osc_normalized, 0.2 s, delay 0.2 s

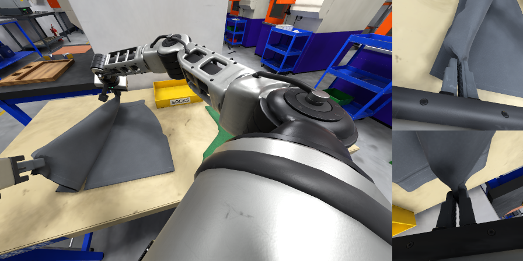R 715 -344 97, 58 -27 -77, 66 71 24, 7. L 477 5 156, 51 -48 -71, -68 -73 0, 4. Base. Head -57 46. Camera 84 -68 423, 38 -59 -72, -84 -54 0

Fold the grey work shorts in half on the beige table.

[0.023, 0.063, 0.000, -0.002, 0.001, 0.021, 0.87, -0.007, 0.041, 0.000, 0.000, 0.001, 0.025, 0.97, 0.011, 0.000, -0.016, 0.000, 0.000]
